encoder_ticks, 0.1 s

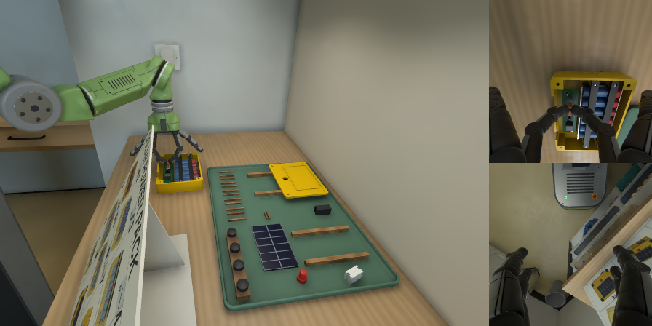R joints -20 -43 89 73 105 165 35, 377 -91 962, 0 0 -100, 0 100 0, 126, tips 18 -74 147, 18 74 147, -18 74 147, -18 -74 147. L joints 90 -39 74 66 137 130 -84, 97 512 838, 6 -5 -100, 62 79 0, 126, tips 18 103 128, 18 -104 128, -18 -8 144, -18 8 144. Torso joints 730. Base. Camera 726 86 1237, -53 69 -49, 78 63 5
1825,1554,3056,2879,3242,3924,2441,126,18,-74,147,18,74,147,-18,74,147,-18,-74,147,3068,1599,2892,2796,3604,3522,1095,126,18,103,128,18,-104,128,-18,-8,144,-18,8,144,730,0,0,2048

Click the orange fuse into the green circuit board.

1824,1554,3057,2878,3241,3924,2441,126,18,-74,147,18,74,147,-18,74,147,-18,-74,147,3067,1600,2891,2795,3604,3520,1094,126,18,103,128,18,-104,128,-18,10,135,-18,-10,135,730,0,0,2048
